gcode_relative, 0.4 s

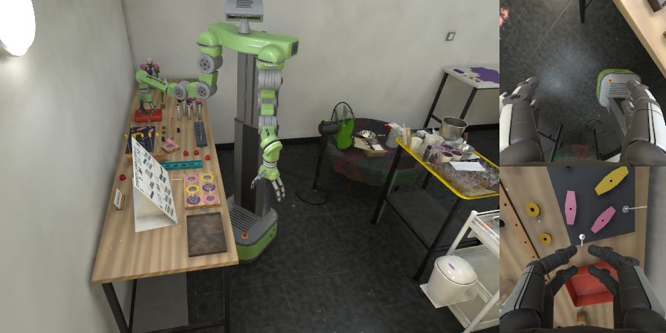R 185 -691 111, 0 0 -100, 57 -82 0, 15, tips 18 -15 147, 18 16 146, -18 16 146, -18 -16 146. L 397 427 144, 0 0 -100, 0 -100 0, 126, tips 18 74 147, 18 -74 147, -18 -74 147, -18 74 147. Base. Camera 1407 1015 1122, -67 -46 -58, -59 81 4

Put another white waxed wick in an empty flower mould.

T1 G91 G1 X-2.5 Y-1.2 Z-4.4 A0.0 B0.0 C0.0 S14.6
